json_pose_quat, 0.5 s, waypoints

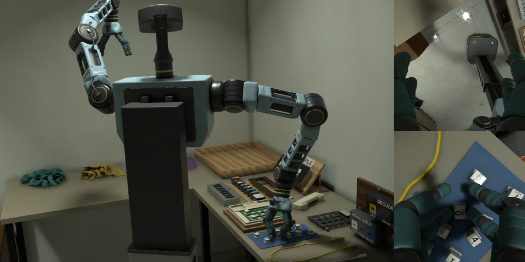R 166 -363 36, -36 13 -93, 34 94 0, 19, tips 19 -17 131, 19 18 131, -19 18 131, -19 -18 131. L 470 346 710, 0 0 -100, 0 -100 0, 112, tips 19 66 131, 19 -66 131, -19 -66 131, -19 66 131. Base. Camera -1552 -482 836, 95 22 -22, 22 -97 -6
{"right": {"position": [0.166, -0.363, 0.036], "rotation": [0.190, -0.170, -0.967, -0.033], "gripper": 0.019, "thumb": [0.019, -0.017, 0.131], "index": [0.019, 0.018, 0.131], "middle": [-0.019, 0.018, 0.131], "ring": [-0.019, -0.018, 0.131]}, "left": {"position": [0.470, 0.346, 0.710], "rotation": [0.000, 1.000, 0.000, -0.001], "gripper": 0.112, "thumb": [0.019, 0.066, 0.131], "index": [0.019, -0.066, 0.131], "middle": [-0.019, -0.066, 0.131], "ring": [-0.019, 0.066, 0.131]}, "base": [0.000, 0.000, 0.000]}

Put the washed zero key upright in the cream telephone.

{"right": {"position": [0.166, -0.362, 0.029], "rotation": [0.189, -0.171, -0.967, -0.034], "gripper": 0.009, "thumb": [0.019, -0.013, 0.131], "index": [0.019, 0.012, 0.131], "middle": [-0.019, 0.012, 0.132], "ring": [-0.019, -0.012, 0.132]}}
